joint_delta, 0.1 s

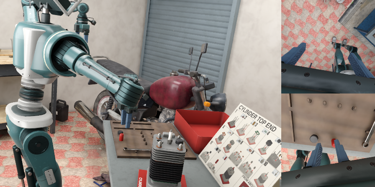R joints 53 65 -71 127 -111 87 -117, 337 -252 87, 0 0 -100, -5 -100 0, 33. L joints -9 120 26 112 123 -92 32, 357 348 370, 0 0 -100, 0 -100 0, 110. Torso joints 486. Base. Camera -396 -1345 592, 57 78 -26, 82 -56 12

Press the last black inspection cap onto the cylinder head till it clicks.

R497418473475459513476500 L501500500500500500500500
